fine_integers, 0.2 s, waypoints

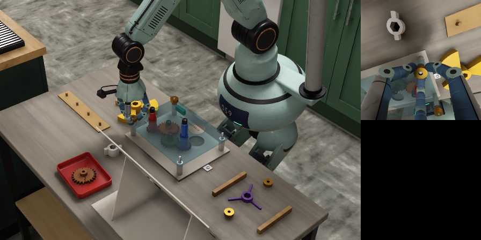R 427 -60 71, -1 0 -100, -76 -65 1, 21, tips 0 -18 146, 16 9 146, -18 9 146. Base. Camera 1171 1030 1115, -51 -59 -63, -77 64 2
42676,-6005,7054,28550,-13047,-156,2147,0,-1805,14592,1581,900,14586,-1760,942,14575,0,0,0

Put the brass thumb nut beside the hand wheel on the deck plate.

42622,-6088,7052,24579,-19514,-174,654,0,-992,14243,419,309,14010,-558,155,13952,-7,-8,0
